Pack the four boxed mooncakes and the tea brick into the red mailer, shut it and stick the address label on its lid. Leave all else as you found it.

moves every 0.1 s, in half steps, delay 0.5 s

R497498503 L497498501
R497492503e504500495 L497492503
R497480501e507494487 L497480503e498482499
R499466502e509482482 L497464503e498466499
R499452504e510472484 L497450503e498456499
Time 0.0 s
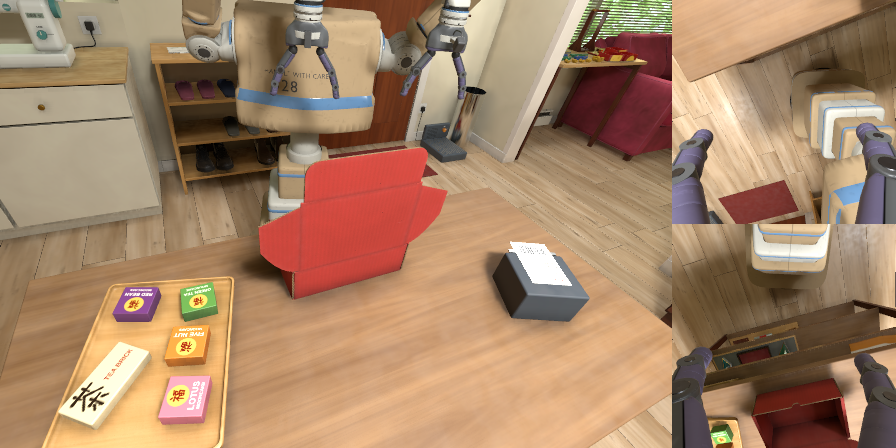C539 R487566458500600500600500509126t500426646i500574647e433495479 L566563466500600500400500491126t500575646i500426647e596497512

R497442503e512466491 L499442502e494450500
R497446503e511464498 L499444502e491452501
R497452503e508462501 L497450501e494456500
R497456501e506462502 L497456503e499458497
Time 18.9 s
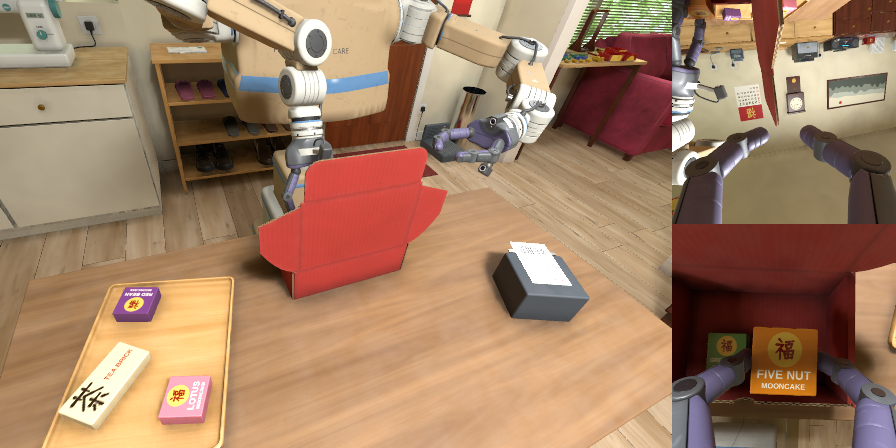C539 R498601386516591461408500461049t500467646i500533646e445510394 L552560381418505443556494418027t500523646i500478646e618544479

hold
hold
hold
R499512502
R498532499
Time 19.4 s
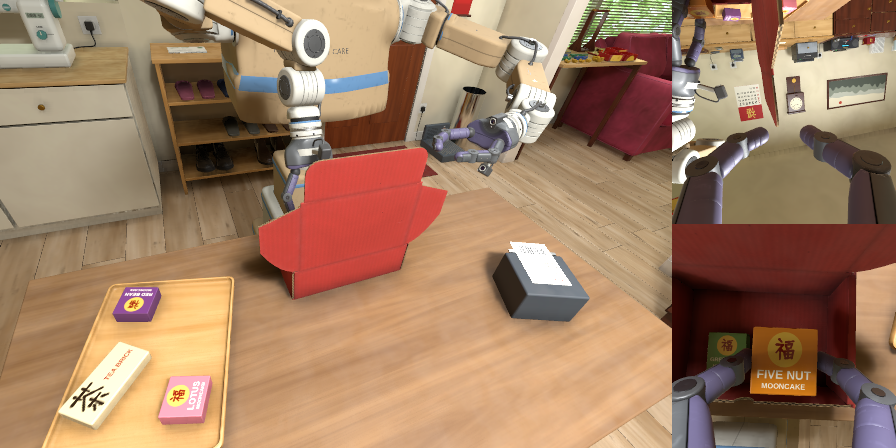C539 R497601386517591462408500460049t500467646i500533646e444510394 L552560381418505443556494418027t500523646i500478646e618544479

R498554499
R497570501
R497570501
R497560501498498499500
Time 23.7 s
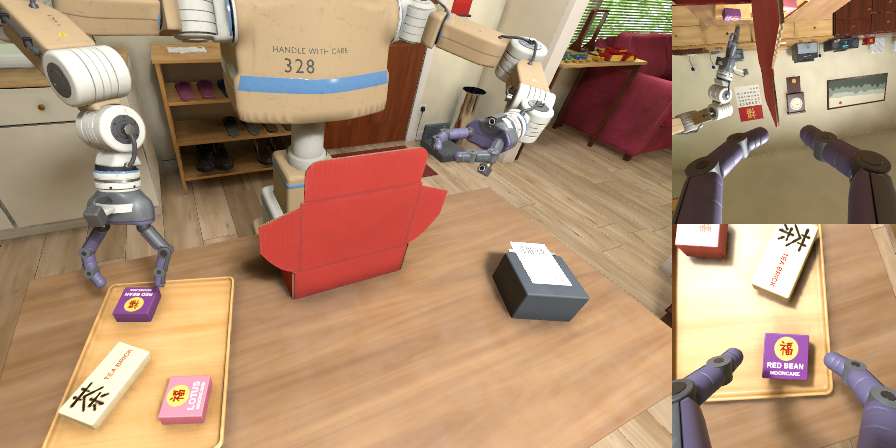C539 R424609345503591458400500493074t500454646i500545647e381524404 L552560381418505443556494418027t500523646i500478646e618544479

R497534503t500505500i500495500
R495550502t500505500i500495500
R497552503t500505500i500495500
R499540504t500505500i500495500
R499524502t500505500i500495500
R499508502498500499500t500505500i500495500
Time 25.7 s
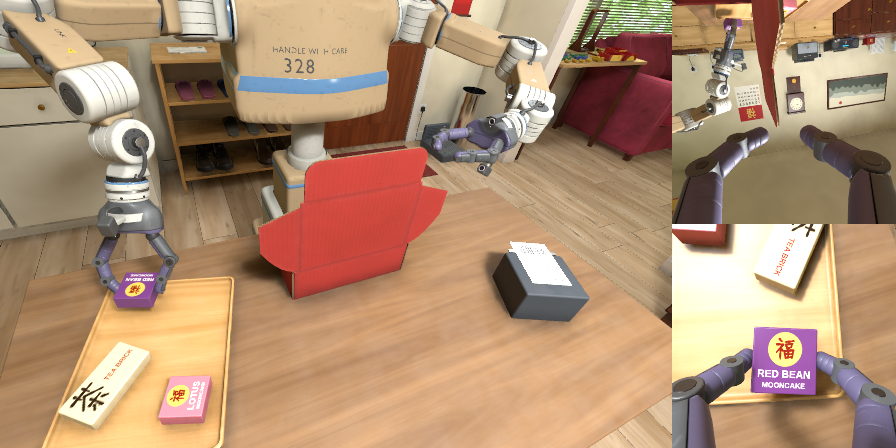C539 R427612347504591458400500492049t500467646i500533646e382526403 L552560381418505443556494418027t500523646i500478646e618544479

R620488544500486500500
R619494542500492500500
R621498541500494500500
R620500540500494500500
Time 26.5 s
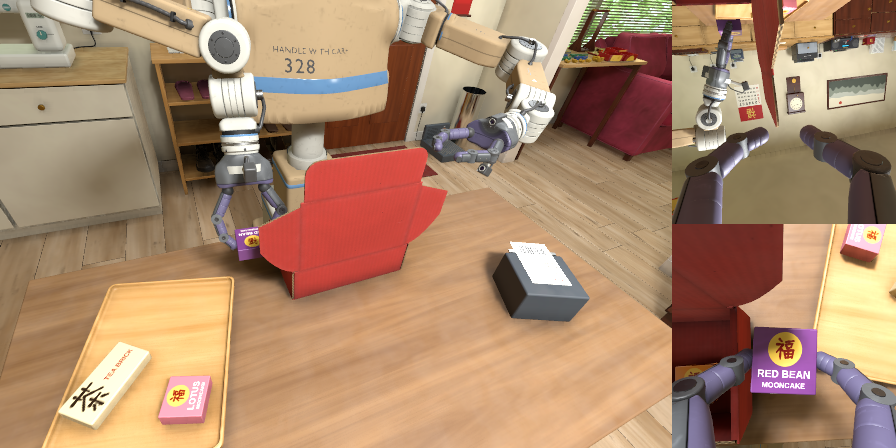C539 R474600364513591460405500468049t500467646i500533646e416515391 L552560381418505443556494418027t500523646i500478646e618544479

R596498534498494499500
R567498526
R538498513
R513498505
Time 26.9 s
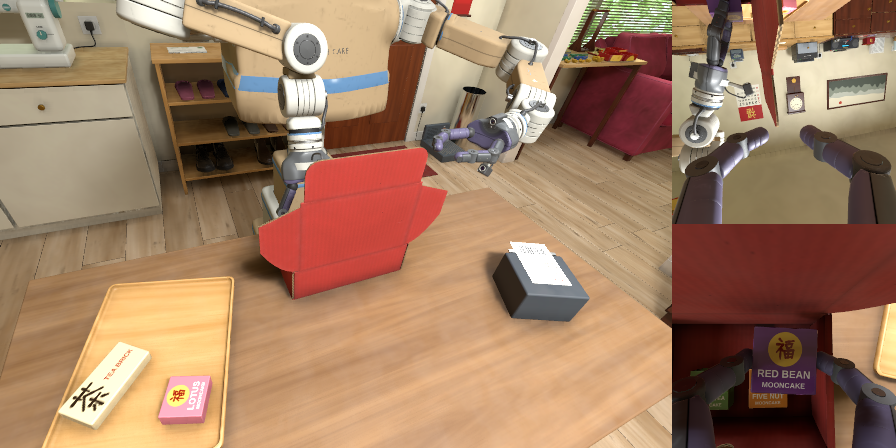C539 R500600373514591461407500464049t500467646i500533646e442515392 L552560381418505443556494418027t500523646i500478646e618543479

hold
R496498501501498498500
hold
hold
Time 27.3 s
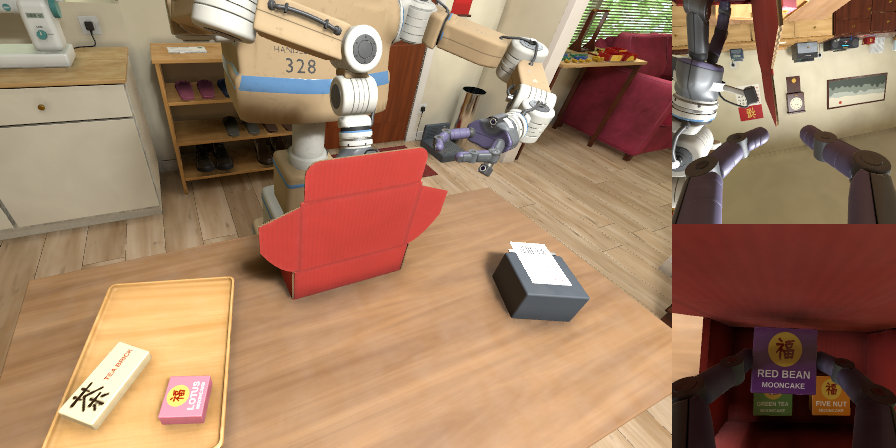C539 R521601379515591461408499461049t500467646i500533646e462517399 L552560381418505443556494418027t500523646i500478646e618543479

R497512501
R497532501
R497554501
R497568501
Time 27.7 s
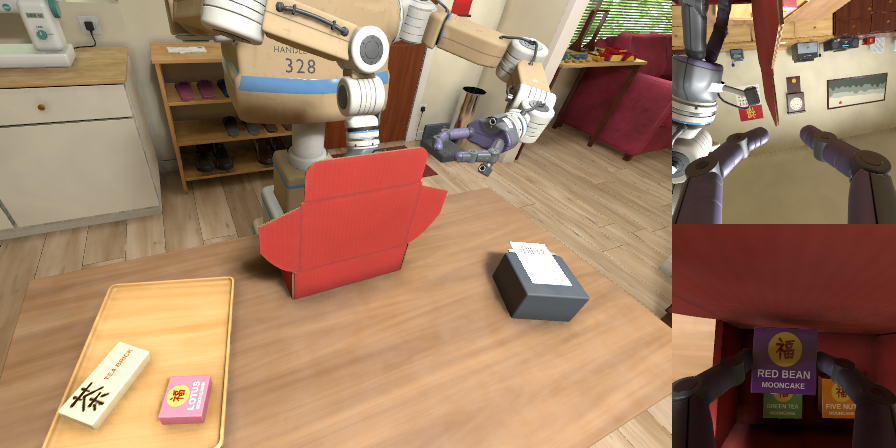C539 R523601380516591461408500461049t500467646i500533646e463517400 L552560381418505443556494418027t500523646i500478646e618543479

R495568502
R495560502
R497542501
R497526501
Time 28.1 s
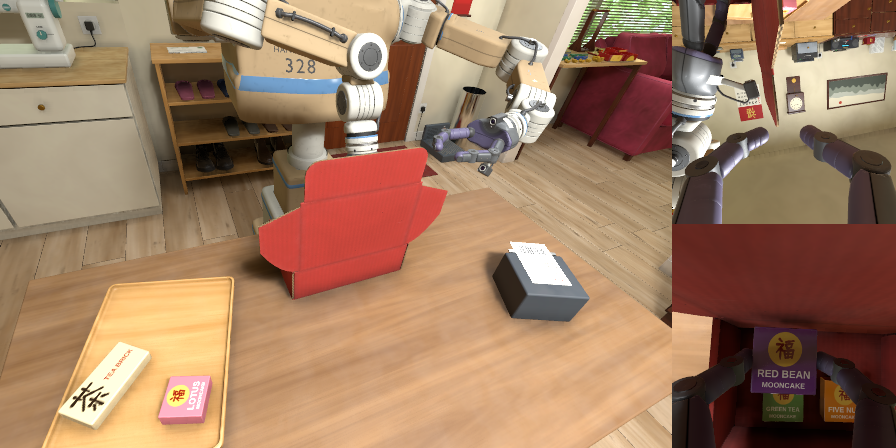C539 R523605380516591461408500460049t500467646i500533646e463519400 L552560381418505443556494418027t500523646i500478646e618543479

R497510503
hold
hold
hold
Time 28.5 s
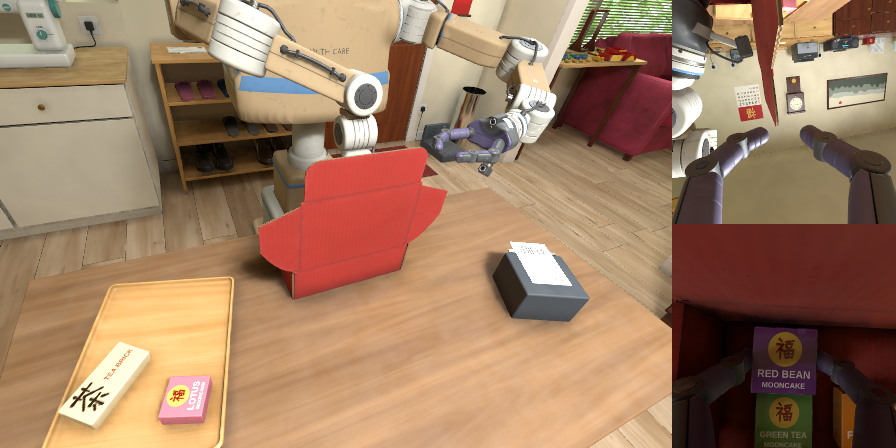C539 R523619380516591462408500460049t500467646i500533646e465529400 L552560381418505443556494418027t500523646i500478646e618543479

hold
hold
R496498501
R494498500
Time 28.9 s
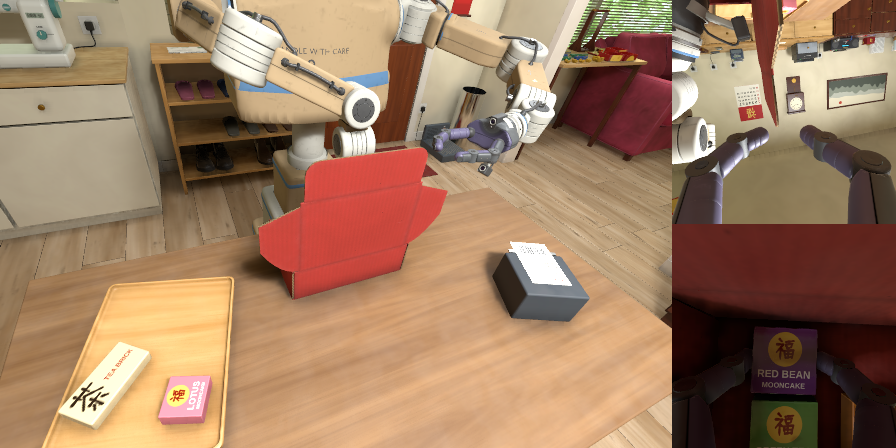C539 R523623380517591461408500460049t500467646i500533646e466532400 L552560381418505443556494418027t500523646i500478646e618543479

R494498500
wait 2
Rt500512497i500482496
R497490501t500505499i500493499
R497470501t500499500i500501500
R496446501t500497500i500503500
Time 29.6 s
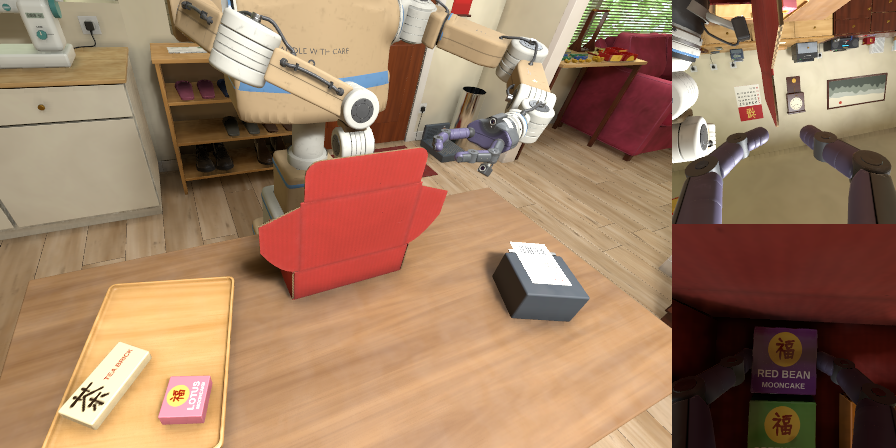C539 R523623379517591461408500460049t500467646i500533646e465532400 L552560381418505443556494418027t500523646i500478646e618543479

R495416502t500496500i500504500
R487398500t500489500i500510500
R452416485500502500500
R411442469500504500500t500494500i500506500
R382470461500506500500
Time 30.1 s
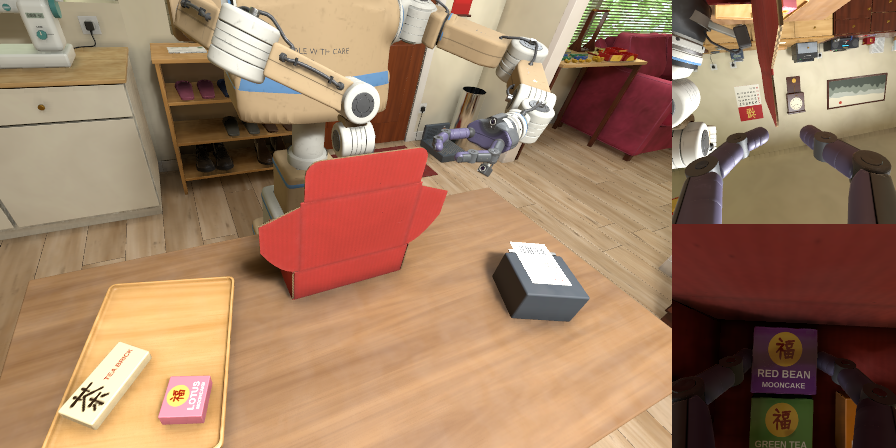C539 R523619379517591461408500460053t500465646i500535646e465530399 L552560381418505443556494418027t500523646i500478646e618543479

R369488456499506502500
R369498456501506503500e378492478
R367498456502506501500e372494489
R368498458502506501500
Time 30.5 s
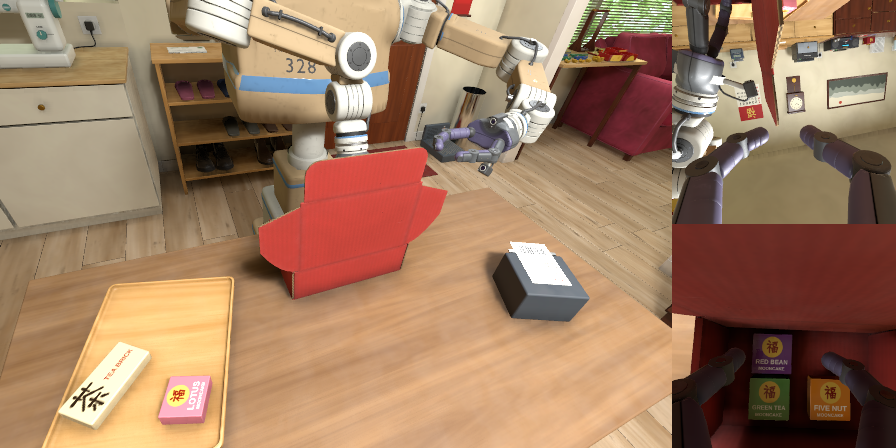C539 R516602377517590461408500461072t500455646i500544647e458518397 L552560381418505443556494418027t500523646i500478646e618543479

R368498454499506502500
R378502442497508501500
R390506426496512501500
R422514403492516499500
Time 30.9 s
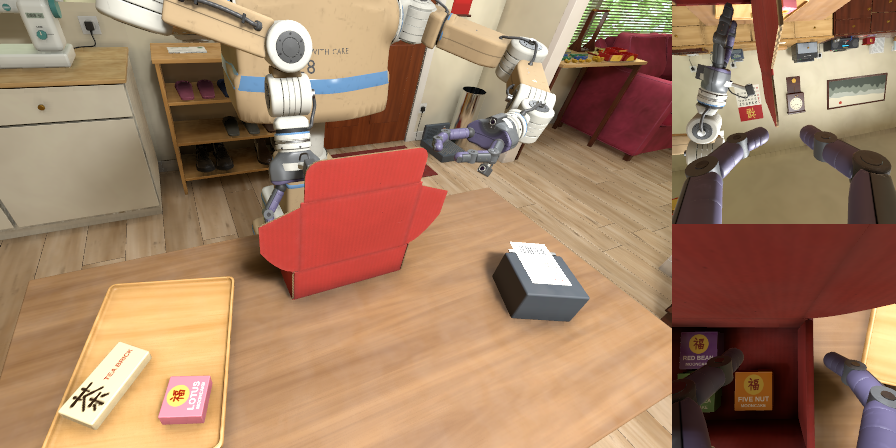C539 R489599367515591460406500465073t500455646i500544647e433514391 L552560381418505443556494418027t500523646i500478646e618544479

R454520384488520498500
R485524374486520497500
R505526372484520498500
R513528377484520498500
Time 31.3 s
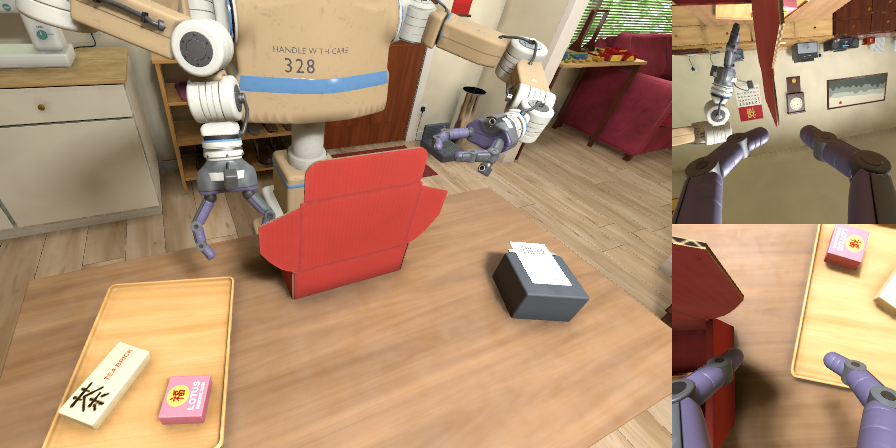C539 R462600356513590459405500470073t500455646i500544647e407516393 L552560381418505443556494418027t500523646i500478646e618543479

R516528387484518497500
R512524417488510498500
R510518448
R508510477496502499500
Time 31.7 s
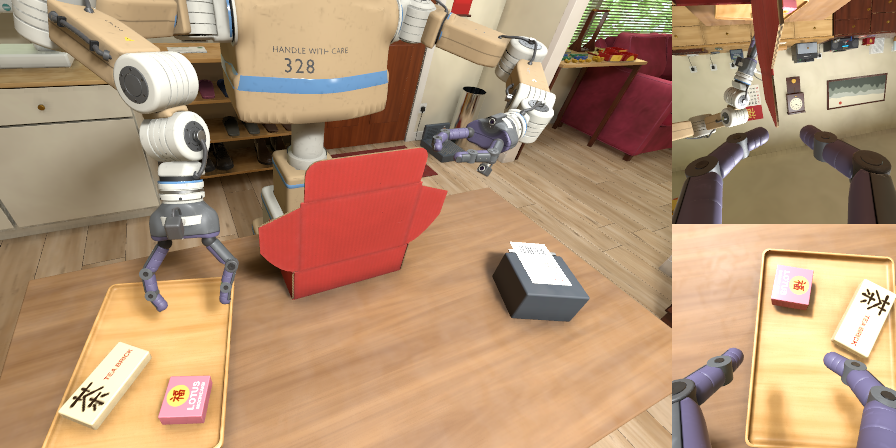C539 R454604333509587452402500481073t500455646i500544647e404522392 L552560381418505443557494418027t500523646i500478646e618543479

hold
hold
hold
hold
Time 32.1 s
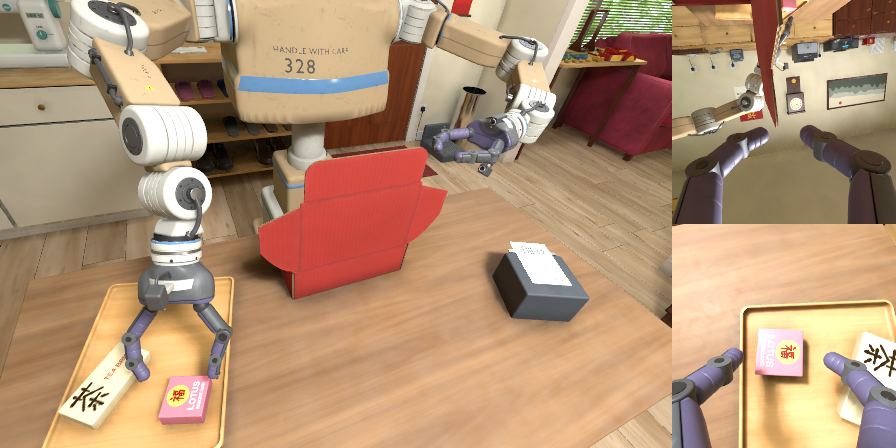C539 R455611308503583444400500494073t500455646i500544647e420531388 L552560381418505443556494418027t500523646i500478646e618543479

hold
R502496505
R502496507
hold
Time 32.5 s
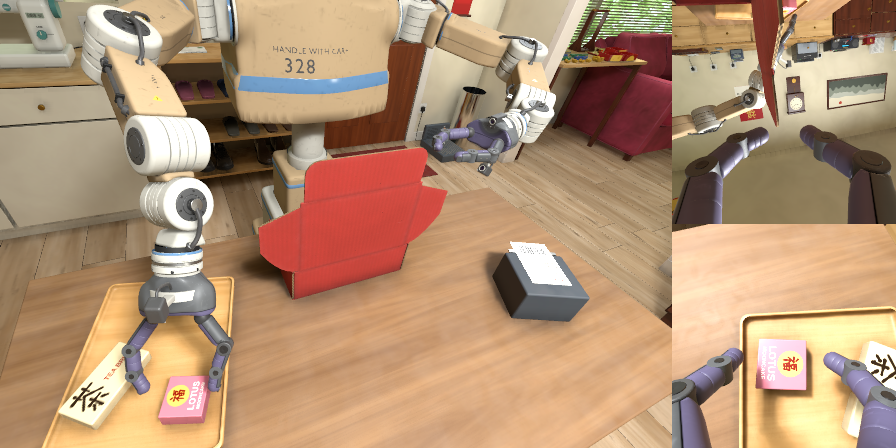C539 R456612306503582443400500494073t500455646i500544647e424533388 L552560381418505443556494418027t500523646i500478646e618543479

hold
hold
R499520504t500505500i500495500
R499542504
R499548504500498500500t500505500i500495500
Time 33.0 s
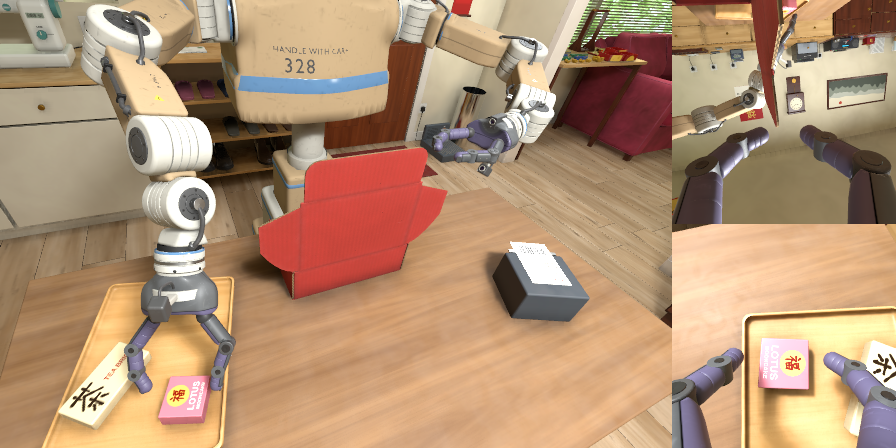C539 R457612306503582443400500494073t500455646i500544647e424533388 L552560381418505443556494418027t500523646i500478646e618543479

R499538504t500505500i500495500
R498522506t500505500i500495500
Rt500505500i500495500
Rt500505500i500495500
Rt500505500i500495500
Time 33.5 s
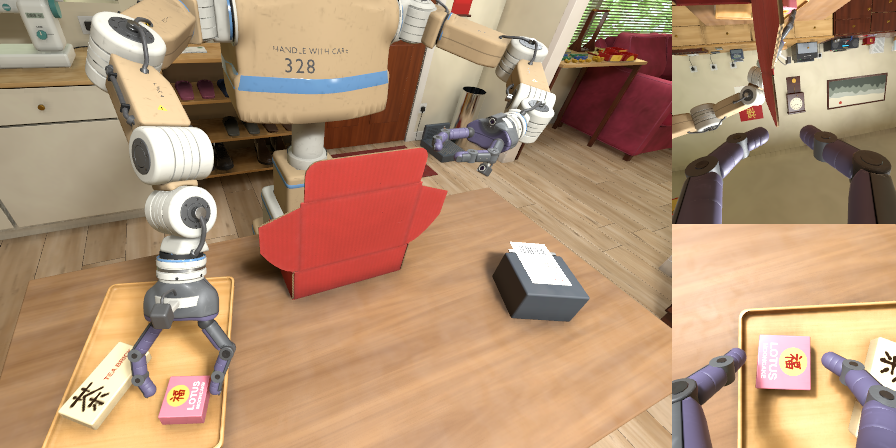C539 R456617306503582443400500494066t500458646i500541647e425536388 L552560381418505443556494418027t500523646i500478646e618543479

Rt500502499
Rt500507499i500488498
Rt500512497i500481495
R499492504t500514497i500480495
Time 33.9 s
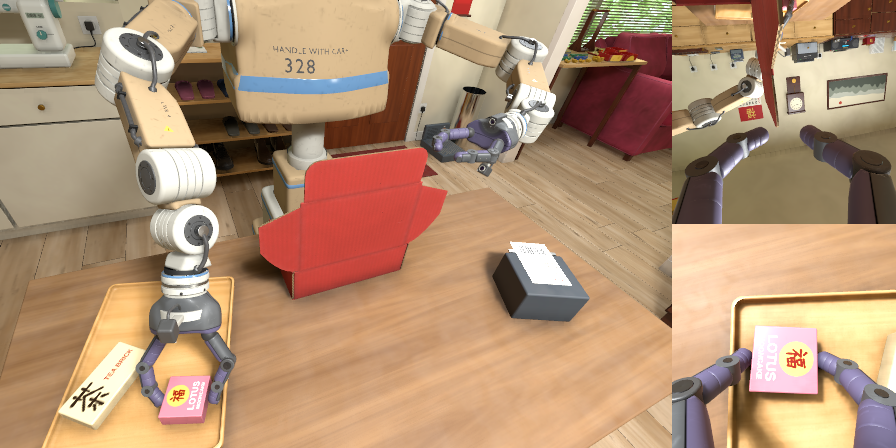C539 R456623306504582443400500493055t500464646i500536647e426540389 L552560381418505443556494418027t500523646i500478646e618543479

R499472508t500515497i500479495
R498448516
R495426539500496500500
R494416566500492500500e434430507 Le496502492
R490434596500488500500
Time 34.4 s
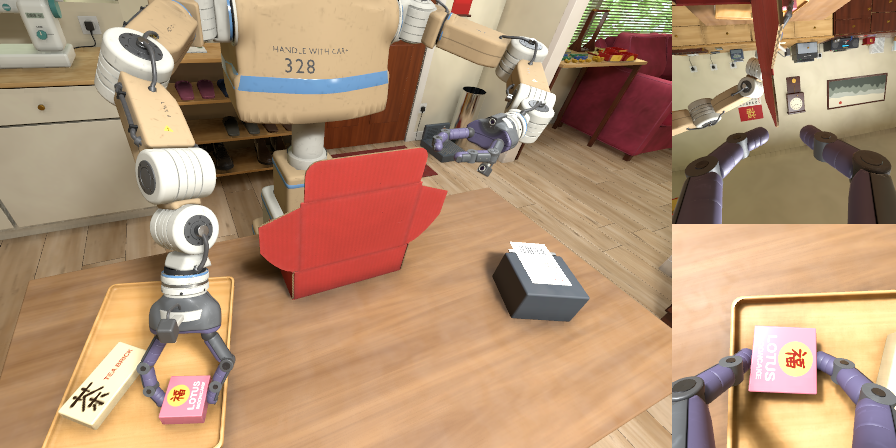C539 R456623306504582443400500493050t500466646i500533646e426540389 L552560381418505443556494418027t500523646i500478646e618543479

R488458619502484501500
R490468632502480501500
R496476632502480501500
R520480626502482501500
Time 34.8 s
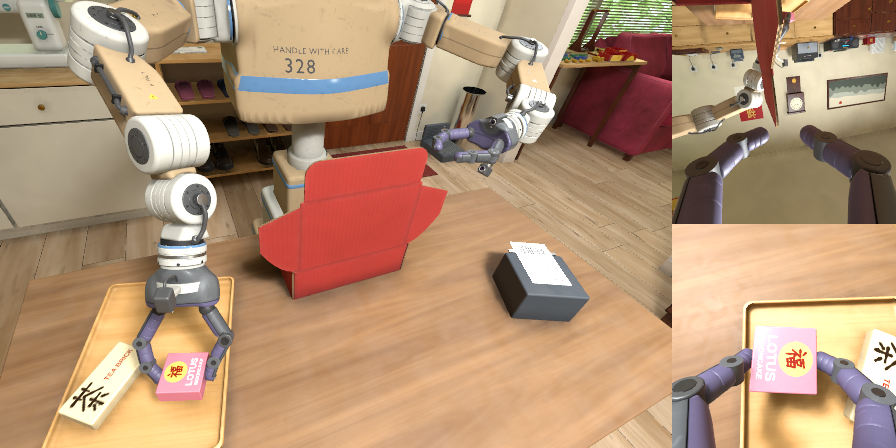C539 R456611312505582443400500491049t500467646i500533646e419532388 L552560381418505443556494418027t500523646i500478646e618543479

R547484614502482501500
R581490596502484501500e567478479
R606496573502488501500e614476470
R620500557502492501500
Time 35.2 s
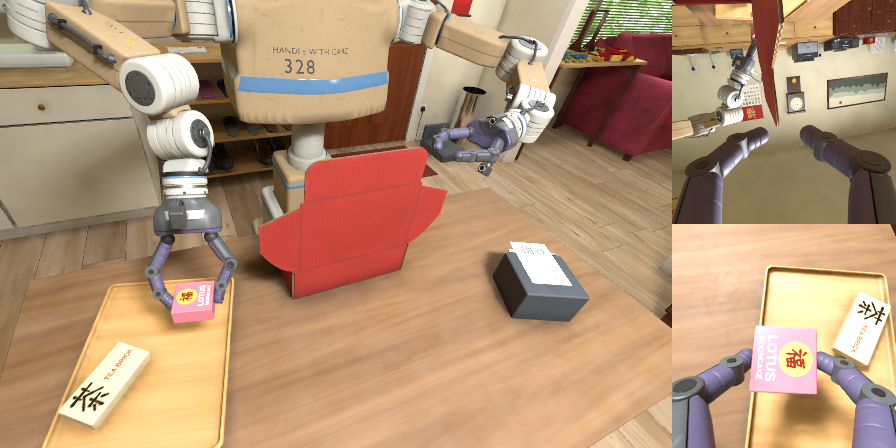C539 R454603333511582443402500481049t500467646i500533646e401522393 L552559381418505443556494418027t500523646i500478646e618543479

R623502547502492501500
R618502544502492501500
R613502542500494500500
R585500534500496500500
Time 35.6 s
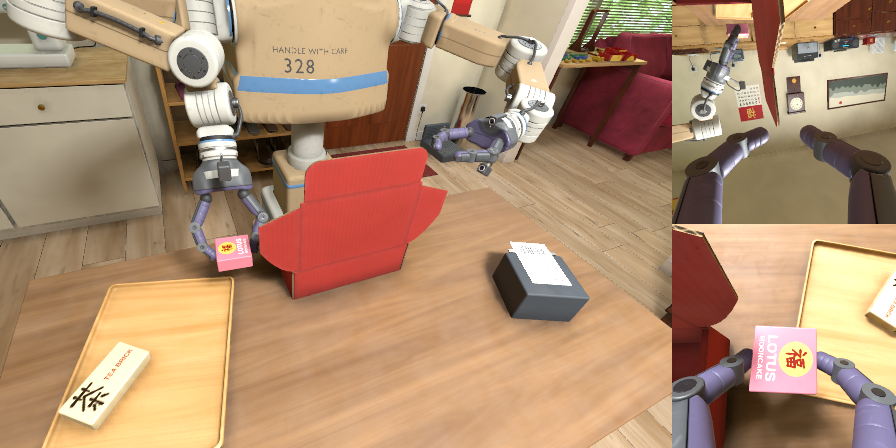C539 R467600358519582445405500467049t500467646i500533646e402519393 L552559381418505443556494418027t500523646i500478646e618543479

R553498523501496498500
R524498510
R505498504
hold
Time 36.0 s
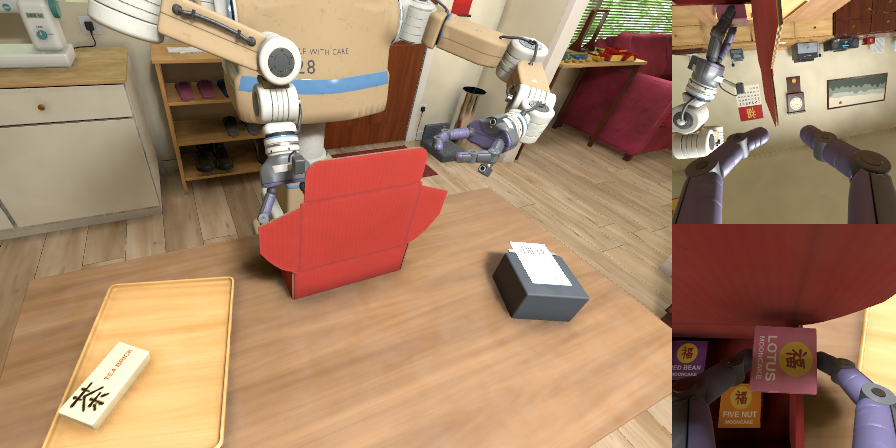C539 R490601367521582447407500463049t500467646i500533646e431517390 L552560381418505443556494418027t500523646i500478646e618543479

hold
hold
hold
R496496501
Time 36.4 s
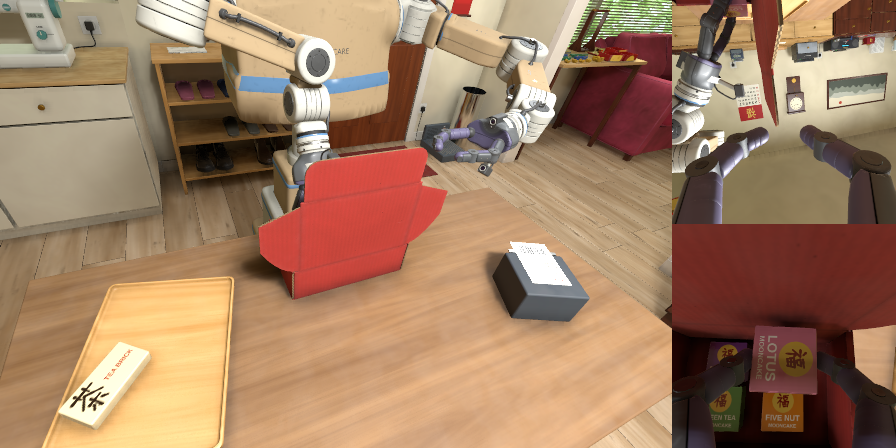C539 R504601372522582448408500461049t500467646i500533646e444518392 L552560381418505443556494418027t500523646i500478646e618543479

R494496498
hold
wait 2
R497514503
R497532501
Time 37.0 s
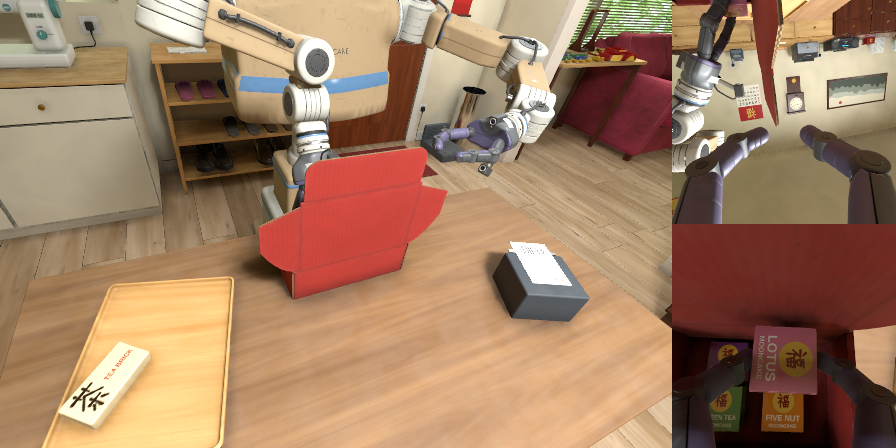C539 R503601372523582448408500460049t500467646i500533646e444518392 L552560381418505443556494418027t500523646i500478646e618543479

R496554501
R496570501
R497572503498498499500e508552496
R497562503e506544500
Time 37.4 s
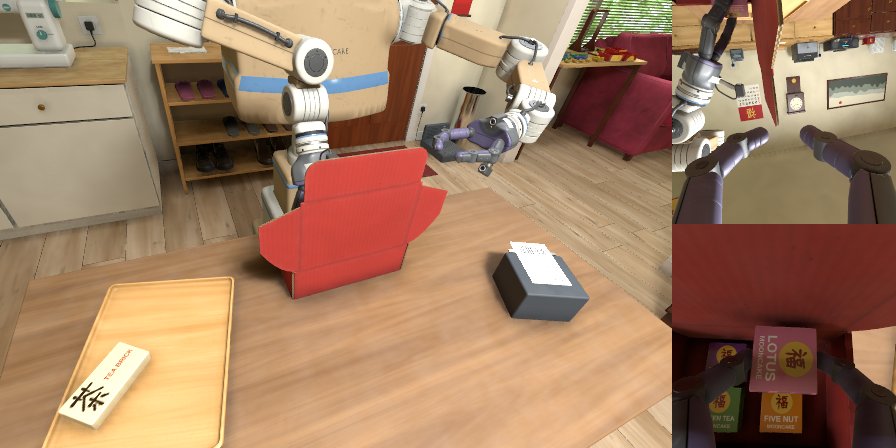C539 R503601371523582448408500460049t500467646i500533646e444518392 L552560381418505443556494418027t500523646i500478646e618543479

R497544503e506530502
R497528503e502522501
hold
R497500501
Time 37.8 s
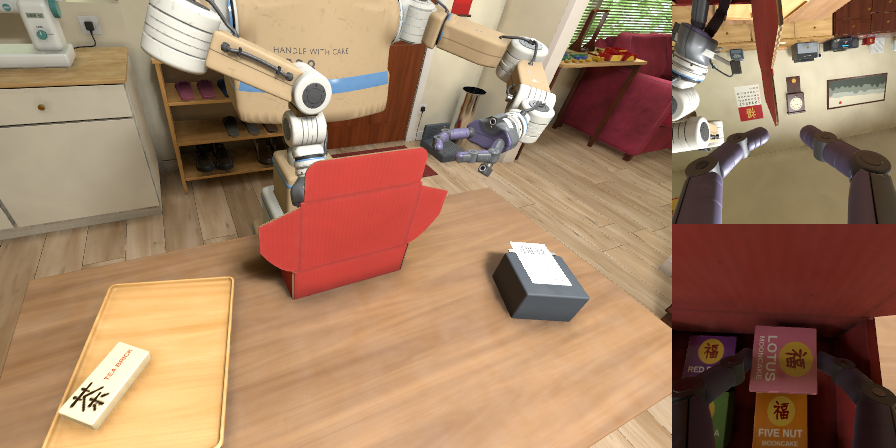C539 R503614371523582448408500460049t500467646i500533646e445526391 L552560381418505443556494418027t500523646i500478646e618543479

hold
R497498501
Rt500511498i500484497
R497496501t500504499i500495499
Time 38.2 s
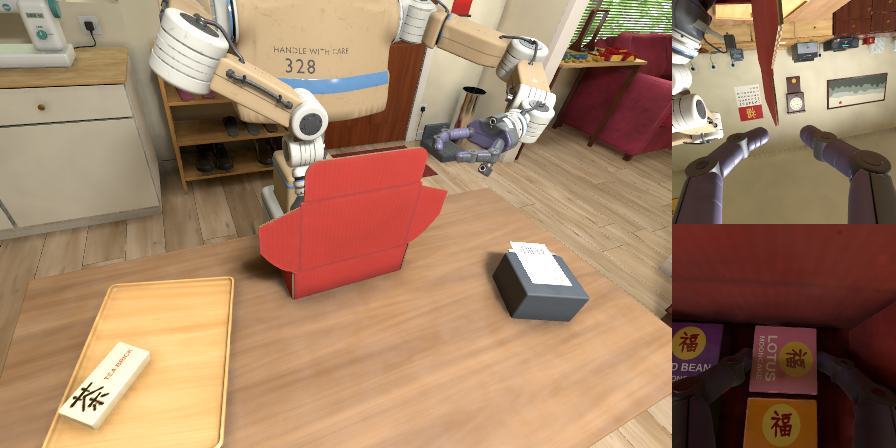C539 R503624371523582447408500460049t500467646i500533646e446533391 L552560381418505443556494418027t500523646i500478646e618543479

R497490501t500499500i500501500
R497472501t500497500i500503500
R497448503t500495500i500504500
R499418504t500488500i500511500
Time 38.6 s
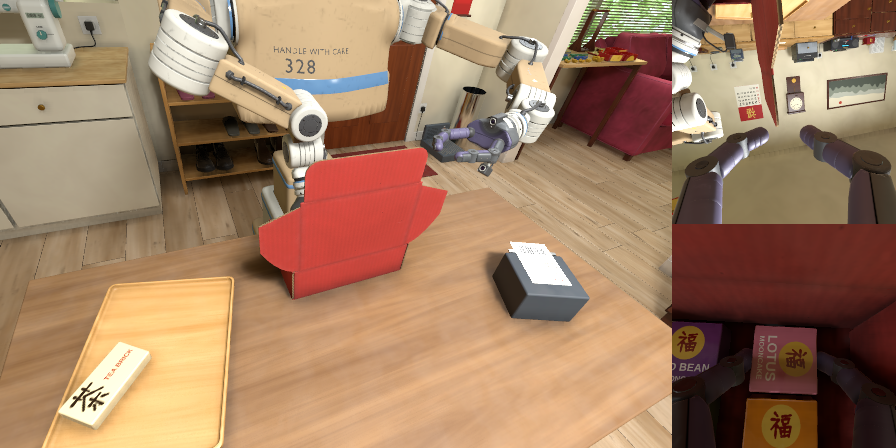C539 R503624371523582447409500460049t500467646i500533646e446533391 L552560381418505443556494418027t500523646i500478646e618543479

R492398499502502501500t500491500i500509500
R456408487506506502500i500506500
R416436475509512503500i500501500
R387468467511516504500
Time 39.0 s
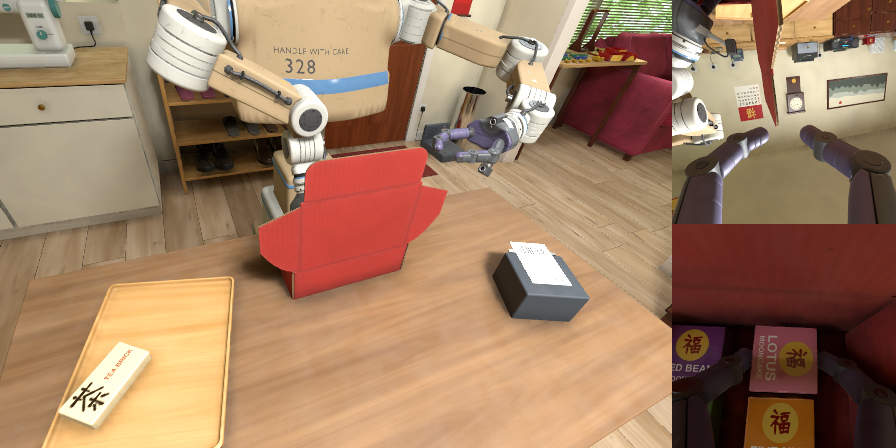C539 R503620371523582447409500460055t500464646i500536646e446531391 L552560381418505443556494418027t500523646i500478646e618543479

R372486461513518505500
R369496456513518505500e387498507
R371500451511522504500
R384506438508526503500
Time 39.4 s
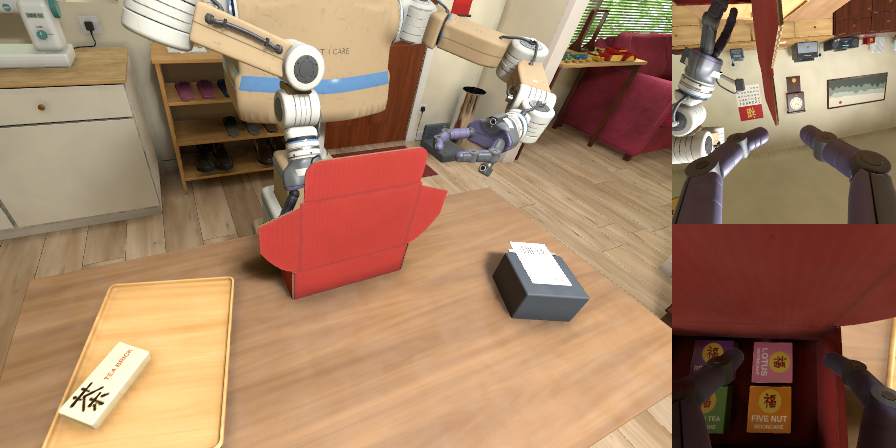C539 R497602369521583449407501462073t500455646i500545647e440519391 L552560381418505443556494418027t500523646i500478646e618543479

R393514424505530504500
R407518410499532502500
R418522401495536502500
R424526395493538502500
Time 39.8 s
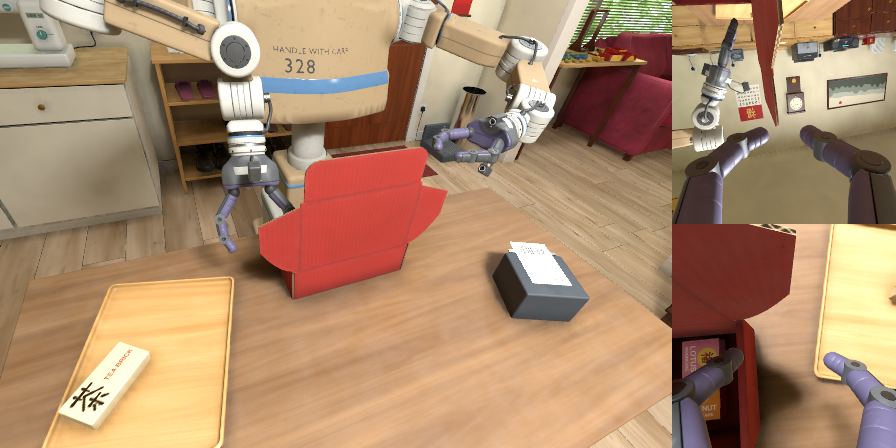C539 R470599360513588455403501475073t500455646i500544647e416516391 L552560381418505443556494418027t500523646i500478646e618543479

R430526393491538501500
R436528397491534501500
R440528405491528501500
R455524429493516502500
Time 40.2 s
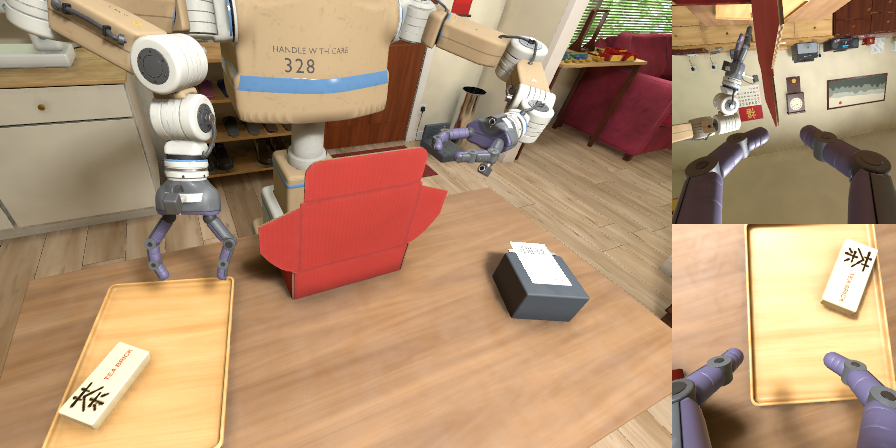C539 R450602345503590456400500494073t500455646i500544647e401519394 L552560381418505443556494418027t500523646i500478646e618543479

R475518457496506501500
R490508480
hold
hold
